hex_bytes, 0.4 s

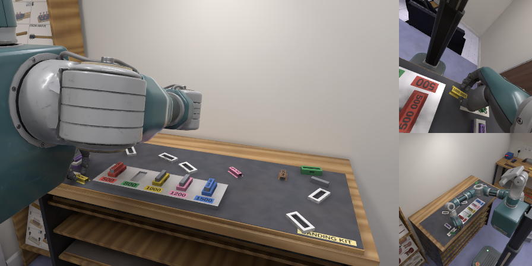R -348 420 758, 1 100 0, -49 1 -87, 19, tips 16 29 124, 24 64 126, 7 62 126, -10 40 66, -21 39 59. Base. Camera 456, 0 36 93, 100 -1 0

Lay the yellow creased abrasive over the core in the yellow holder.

7FF800833800800800FFF7FD8217FC8017A18027FA7C6802800800800800800800800800800
